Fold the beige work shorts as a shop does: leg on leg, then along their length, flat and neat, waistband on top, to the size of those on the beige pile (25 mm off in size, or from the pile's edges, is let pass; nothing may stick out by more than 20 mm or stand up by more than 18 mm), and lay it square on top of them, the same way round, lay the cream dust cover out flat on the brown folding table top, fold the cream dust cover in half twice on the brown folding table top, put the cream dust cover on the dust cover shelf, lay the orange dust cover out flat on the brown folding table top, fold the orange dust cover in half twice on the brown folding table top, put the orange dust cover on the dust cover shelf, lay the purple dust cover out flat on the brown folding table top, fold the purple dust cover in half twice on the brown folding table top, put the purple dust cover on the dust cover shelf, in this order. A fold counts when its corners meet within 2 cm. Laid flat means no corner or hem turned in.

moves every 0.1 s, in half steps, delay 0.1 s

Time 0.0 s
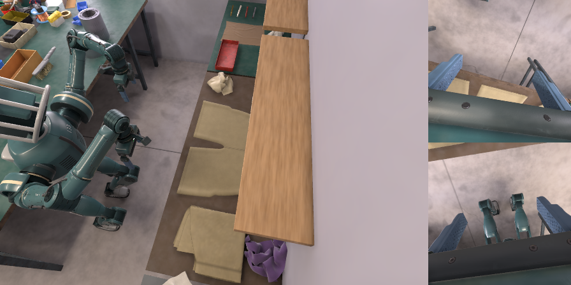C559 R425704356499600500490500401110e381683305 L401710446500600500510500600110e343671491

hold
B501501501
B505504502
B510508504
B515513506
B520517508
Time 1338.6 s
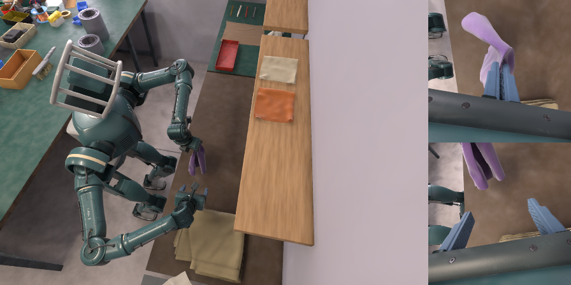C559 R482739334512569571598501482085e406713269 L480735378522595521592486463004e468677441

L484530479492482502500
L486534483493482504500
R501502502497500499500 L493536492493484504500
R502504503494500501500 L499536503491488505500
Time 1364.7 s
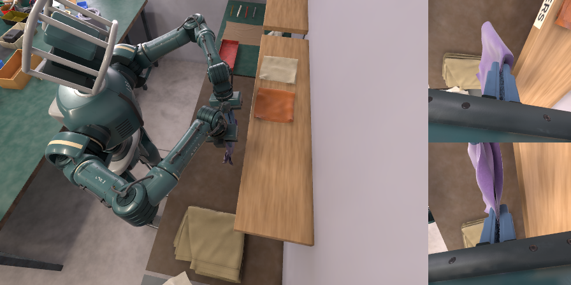C559 R519684355534593514593468484003e456637286 L523684379528594480594469484004e485638462

R558496489498500485500e508502509 L559498487495500484500e504500484
R557502490498500489500 L557502488498500489500
R556504489498500492500 L557504490498498492500
R557506490498500492500 L557508490498500492500
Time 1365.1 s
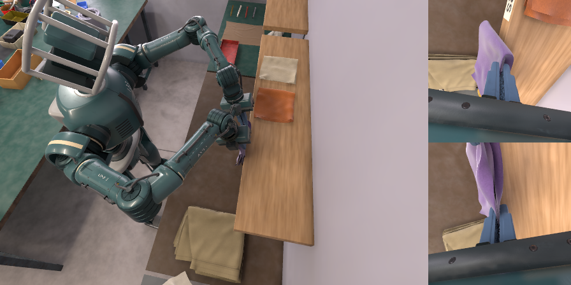C559 R532684353542590513590460484003e459638289 L535684377536591478591460485004e486639458

R555506491499500491500 L557508490499500494500
R554508490499500491500 L558508489500500493500
R556506489 L557508490499500494500
R554508490500500496500 L555508491499500494500
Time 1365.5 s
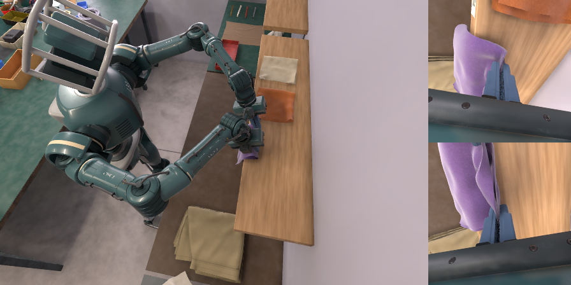C559 R544686351546588513588456484003e463642293 L548686375540589477589456485004e488642452

R551506492500500496500e515508526 L551508492
R543506491500500496500 L542506492500498496500
R531502494498500497500 L531504494
R520502495 L521504497501500497500e501500486
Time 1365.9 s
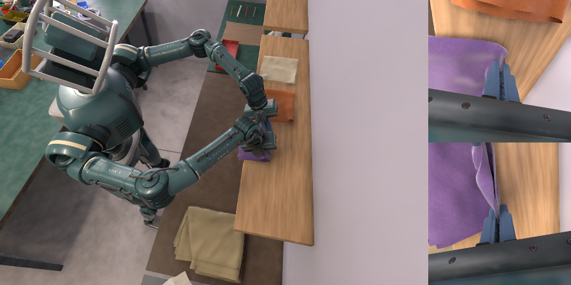C559 R553687349548587512587454485003e466644299 L557687373542588477588454485004e490645447

R511502498 L512502497e499498491
L504500500499500498500e500498500
R500500500
hold
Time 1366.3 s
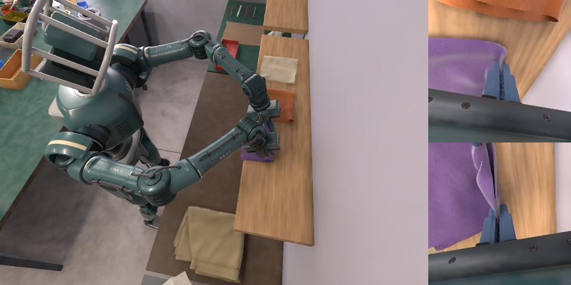C559 R555687349549587512587453485003e466644300 L559688373543587477587453485004e490644446

R502500499
R503500498502500499500 L504500500
R508502498 L509500499
R514504496499500498500 L514502496
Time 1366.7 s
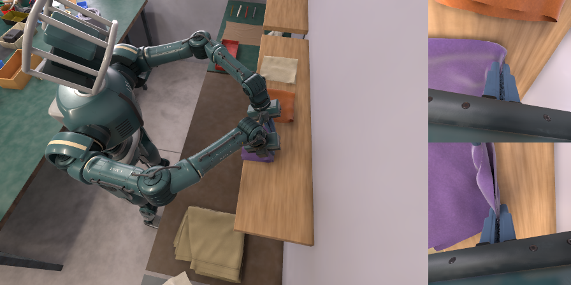C559 R555688349549586513587453485003e466645300 L559687373543587477587453485004e490645445

R519504496499500498500 L517504497
R520502495 L519504496
R520502495 L519504496501500497500
R519504496499500498500 L519504496
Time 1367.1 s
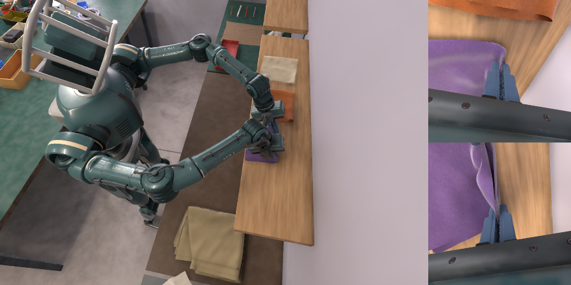C559 R560688348549586512587452485003e468646303 L563688372543587477587453485004e490646442

R519504496 L520504498499498498500
R519504493501500497500 L520504498499498498500
R520504495 L520504498
R520502495499500498500 L521504497501500497500
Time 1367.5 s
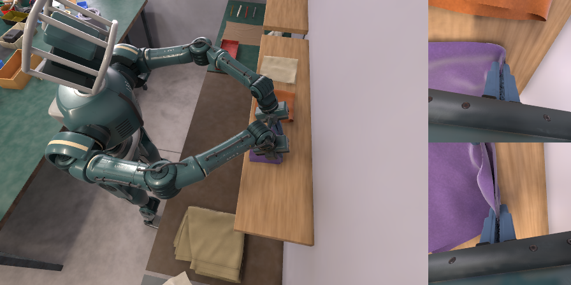C559 R564689347551585513586451485003e469648306 L567689371544587477587452486004e491647438

R520502495498500497500 L521504497
R520504495 L521506497501500497500
R520504495500502496500 L520506498
R520502495 L520504498500498496500
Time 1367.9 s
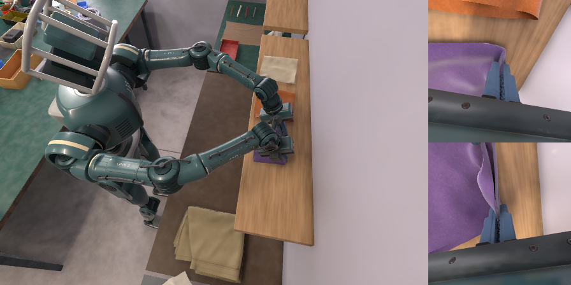C559 R568690346553584512585449485003e470650310 L572689371546586476586451485004e491649434

R518502494499500498500 L517504497
R512502497 L513504499
R508502498499500498500 L509504499
L507504500
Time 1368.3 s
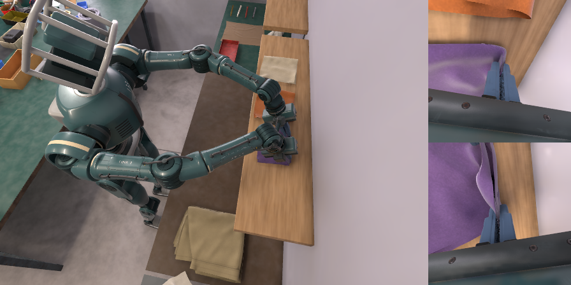C559 R571690346554584512584448485003e471651314 L574689370547585476585449486004e491650431

L503504501500500500500
hold
hold
R504496500500500500537 L505498501500500500537
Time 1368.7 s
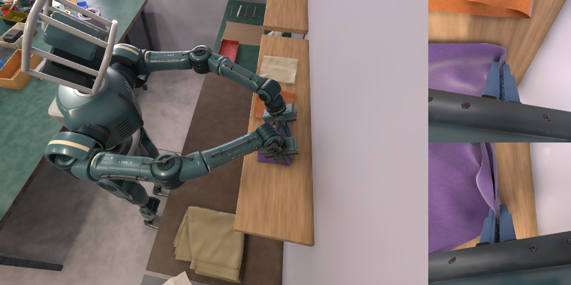C559 R571690346554583512584448485003e471651314 L574690370547585476585449486004e491650431

R508492498 L510494501501500497500
R512486497 L512488500
R513482499499500498500 L511482498
R509484499 L508484498499500498500
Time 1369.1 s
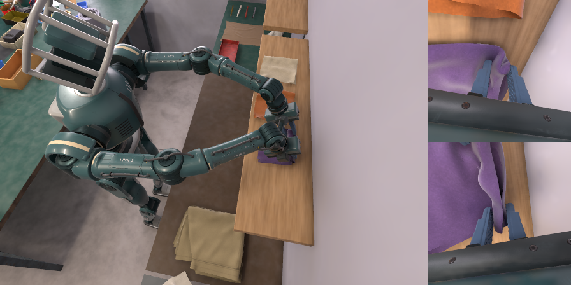C559 R573687345554583512584448485030e472650318 L577687370548584476584448486035e490650428

R506490499 L506492499
L503496498
hold
hold
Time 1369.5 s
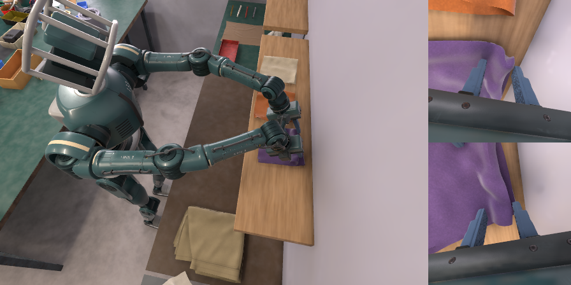C559 R574686345554583512584447485040e472650321 L578686370549584476584447486041e490649427

hold
hold
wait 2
R500492500500500496500 L500492500501502497500
R498482501 L498482501500502496500
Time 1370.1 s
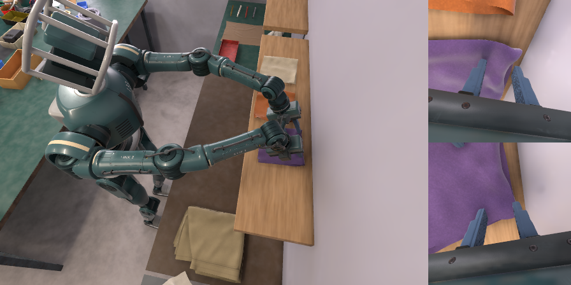C559 R574686345555583511584447485040e472650319 L577686370549584476584447486041e490649427

R492472502500500496500 L497472502
R485468502 L493468504
R476472498501502502500 L488472507499500503500
R468480497501500506500e487474470 L482478508500500504500
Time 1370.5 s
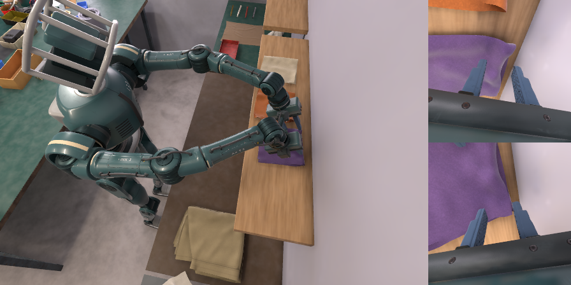C559 R572680345557581511582445485040e470646313 L576680371550583476583446485041e490646430

R465482499501500506500 L478480510501500506500e497478518
R464482498501500506500 L479484512
R463484496501500506500 L481484511500500504500
R465486495 L480486509501500506500
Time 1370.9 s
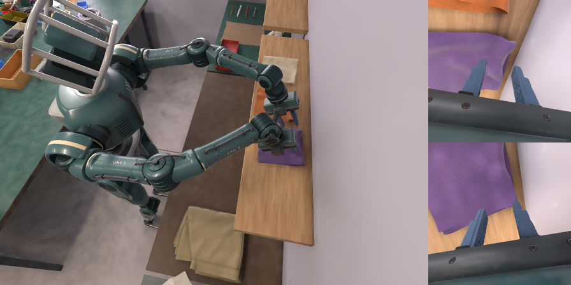C559 R563675345553584512584449484040e467641306 L571676373547585476585449485041e489642435

R465486495500500504500 L480484509
R465484495500500504500 L480484509502500503500
R466486497500500504500 L483486510
R473490497502500503500 L484490509499500503500
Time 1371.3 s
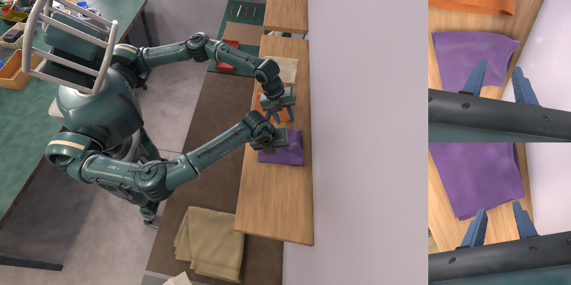C559 R555672343551585512586451484040e464638299 L567672375545587477586452485041e489640438

R480492498 L490492506499500503500
R486494499 L493494504
R492496498 L496496500501500502500
hold
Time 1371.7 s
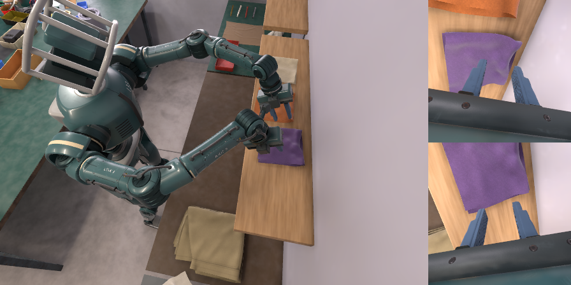C559 R552671343550586512586452484040e462637296 L565671376544587477587453485041e489639440

hold
hold
R492500502506500503500 L493498504500502500500
R482498501512502505500 L482492508501504502500
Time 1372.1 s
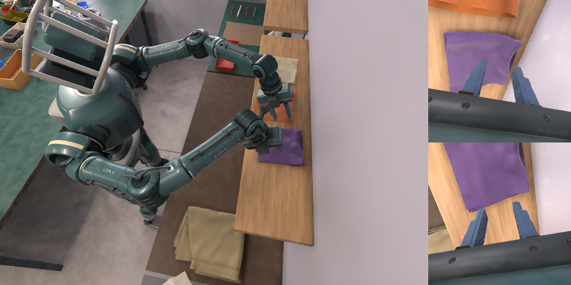C559 R552671343550586513586452484040e462638296 L565671376543587477587453485041e489639441

R471498498520504507500 L469484514499504503500
R466496497527506507500 L460482519500504504500
R464496493529506506500 L456482523500506504500
R465498492529506506500 L454484524500506504500e489484548
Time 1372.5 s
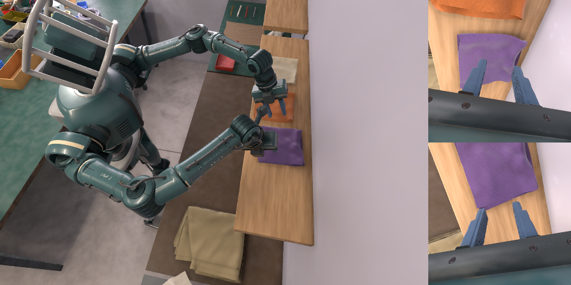C559 R546670342546585525588460473040e458640287 L558668379540588476587455482041e487637449

R465500492527506507500 L452490528500506504500
R467498491527506507500e472514459 L454494529501506506500
R474498492528508505500 L459498528501506506500
R479502491528512500500 L461500525503504505500
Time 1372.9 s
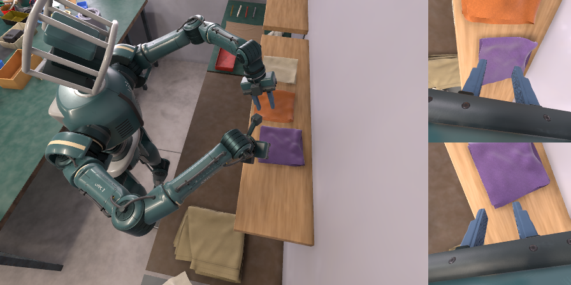C559 R538670340544580540588471462040e452644277 L548665385536589474588458478041e485635460

R481506490526514497500 L463500524503504505500
R482508489526514497500 L466500524501504506500
R484514488528514496500 L465500527501504506500
R484520488528514496500 L466500529501504506500
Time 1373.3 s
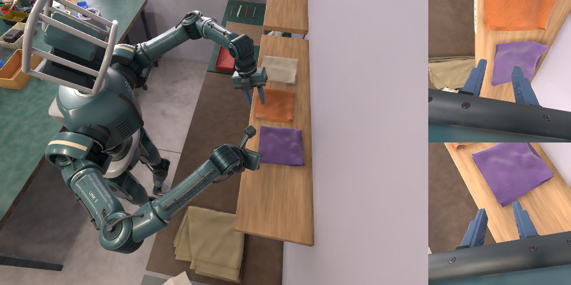C559 R534671338550570551583479448040e445650268 L540665390532591474589461475041e482636467

R485526486528514496500 L464500530501504506500e485496534
R484528484526514497500 L462502531501504506500
R484530484526516497500 L462502534503504505500
R482530485525514495500 L462500534503504505500
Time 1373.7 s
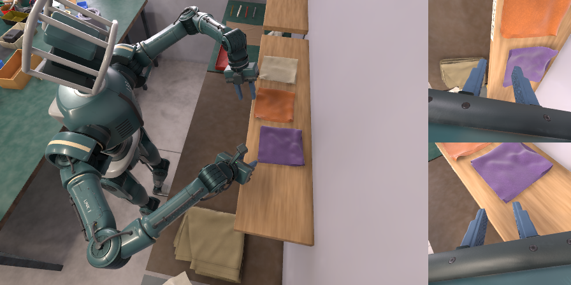C559 R531677335558558558575489435040e436657261 L531666397528593474589465472041e479636475

R484528484523512496500 L464500530501504506500
R487526485521512497500 L468502528500504504500
R490520490517508497500 L476502523502502503500
R494514494511506498500 L484500516502502503500
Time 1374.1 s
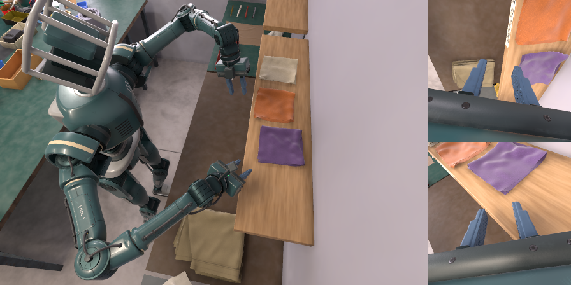C559 R528683332565546560569499427040e429663257 L524666404524594475590468469041e475637481

R497508495 L491500508
R499504498e499496498
Re500494500
hold
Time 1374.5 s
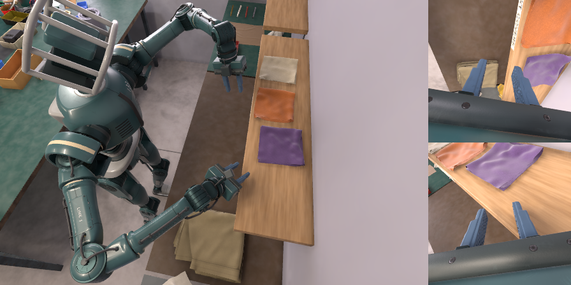C559 R527684331566544561567501426040e428663256 L522666405523594475590469468041e475637482

L502500496500500500460
L509502488499502498500
L519504477496506498500
L531506466495510496500
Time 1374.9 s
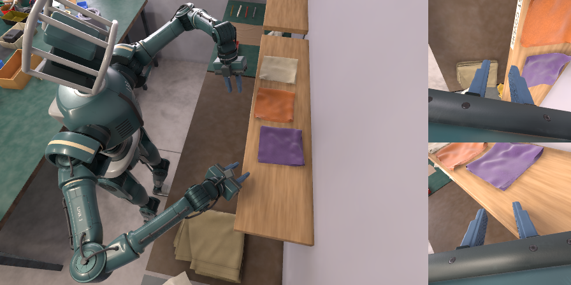C559 R527684331566544561567501426040e428663256 L524666403523594474589469467021e476637480

L538506455494512494500e519502468
L541508451493514492500e519502466
L540510449492514491500e519506466
L541510451492514491500
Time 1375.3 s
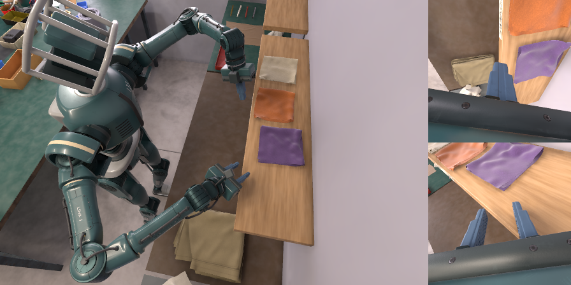C559 R527684331566544561567501426040e428663256 L532668394525591468584463460000e481638472

L541510451492514493500
L540510449491516492500
L540512449492518491500
L539514452491518489500
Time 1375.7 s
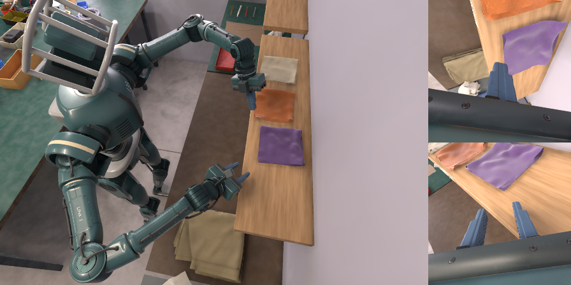C559 R527684331566544561567501426040e428663256 L541670383526588459576456453000e486642464

L539514452490518490500
L539518452492514493500
L537520453495508496500
L537520456495506496500e510508450
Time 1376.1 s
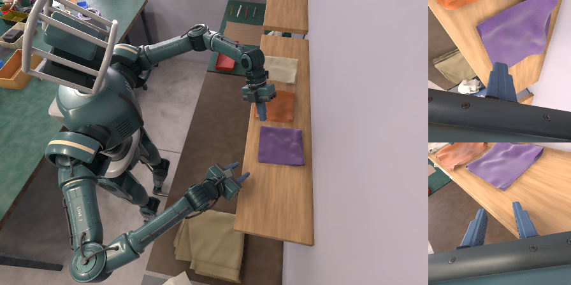C559 R527684331566544561567501426040e428663256 L550674373525584451568449447000e489646454

L537522456496506498500
L537524456496506498500
L536530458496506498500
L528534468498506497500
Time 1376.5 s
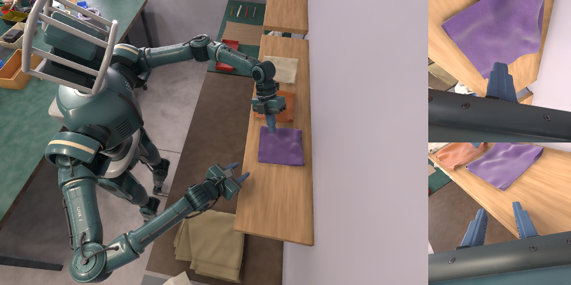C559 R527684331566544561567501426040e428663256 L558679363524582448564446445000e491650440

L516534479498506497500
L507528492
L501524497
L500512500499500498500
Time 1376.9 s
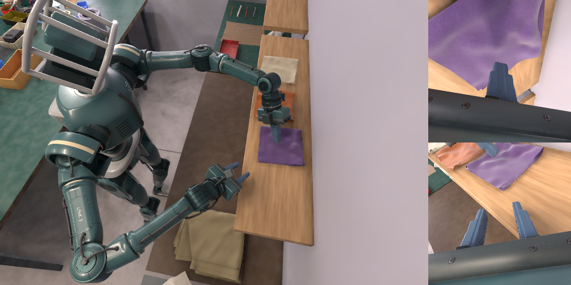C559 R527684331566544561567501426040e428663256 L561686359523581446562445444000e492654437

hold
L500500500
hold
L500502500
L500508500
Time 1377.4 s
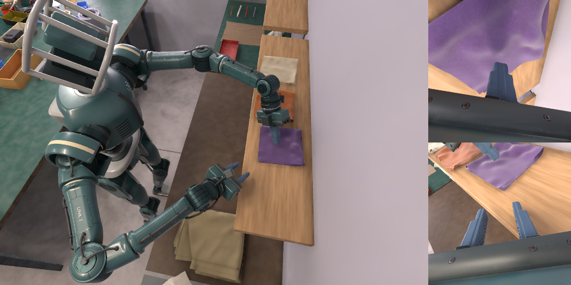C559 R527684331566544561567501426040e428663256 L561687359524581446561444444000e492654438

L500514500
L499514498
L497512499
hold
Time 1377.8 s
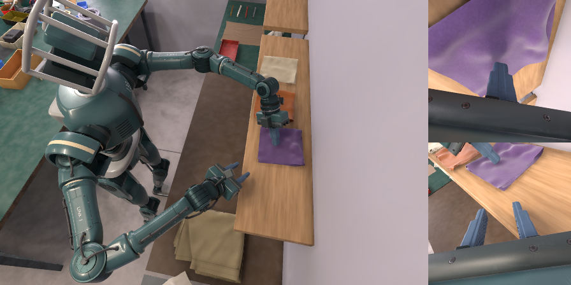C559 R527684331566544561567501426040e428663256 L561690359524581446561444444000e492656438

hold
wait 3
L500502500
hold
L500504500499500503500
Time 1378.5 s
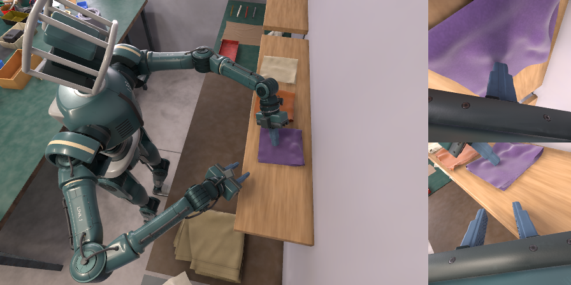C559 R527684331566544561567501426040e428663256 L561690359524581446561444444000e492656439

hold
L500502500500500500500
hold
L500502500
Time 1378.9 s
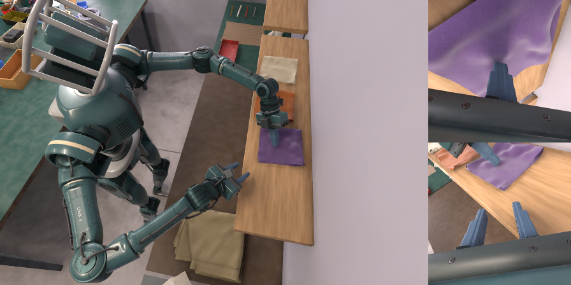C559 R527684331566544561567501426040e428663256 L561690359523581446562444444000e492656438

hold
hold
hold
L497500499
L491502501
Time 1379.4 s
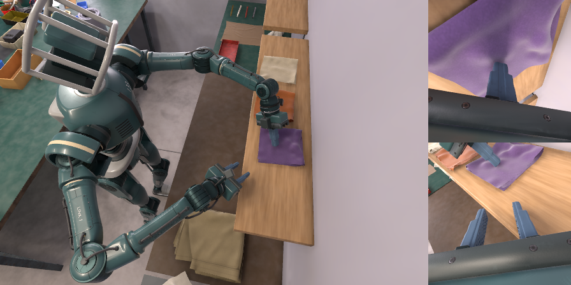C559 R527684331566544561567501426040e428663256 L560691359523581446562444444000e492656438

L488502503
L486502504
L486502504
L488502503
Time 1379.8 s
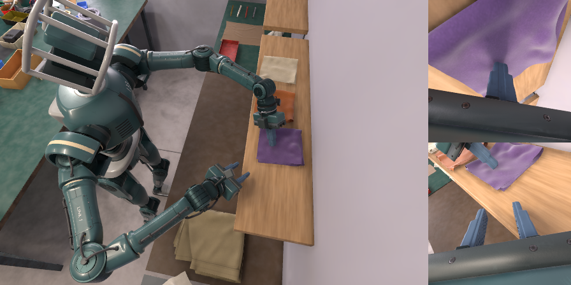C559 R527684331566544561567501426040e428663256 L558691359524580446562444444000e492657442

L488502503
L486504504
L486502504
L486502504
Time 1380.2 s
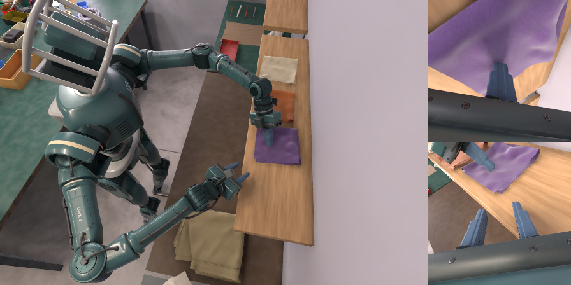C559 R527684331566544561567501426040e428663256 L555691360524580445561444444000e492657445

L488502503
L487502501
L489502502
L494502501
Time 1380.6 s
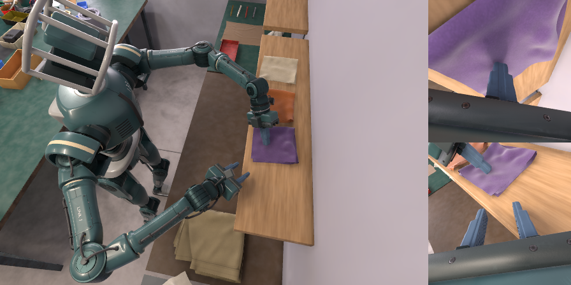C559 R527684331566544561567501426040e428663256 L552691360524580446561444444000e492657448

hold
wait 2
L496502500
L491502501
L488502503
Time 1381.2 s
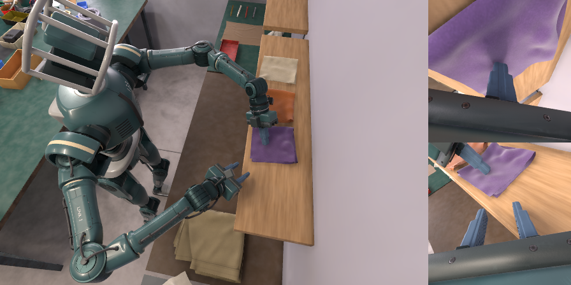C559 R527684331566544561567501426040e428663256 L551691361524580446562444444000e491656449

L487502501
L488500503
L488500503
L488502503
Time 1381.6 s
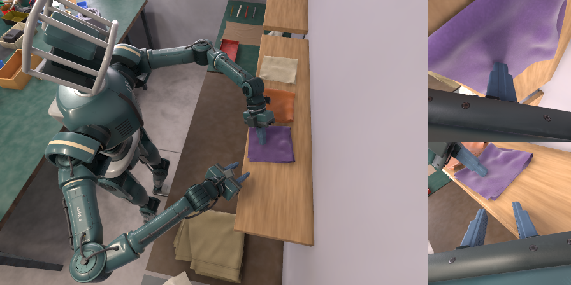C559 R527684331566544561567501426040e428663256 L548691361524581446562444444000e491656452

L487502501
L487500501
L488500503
L489502502
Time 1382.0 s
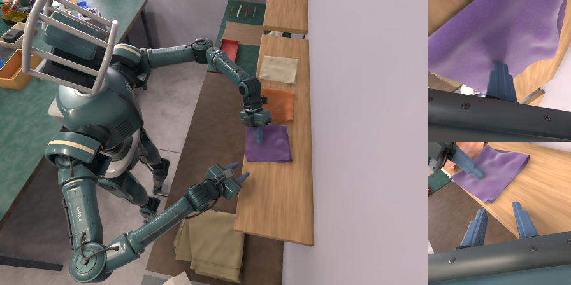C559 R527684331566544561567501426040e428663256 L546691361524580446561444444000e491656454

L489502502
L488502503
L488500503
L488502503
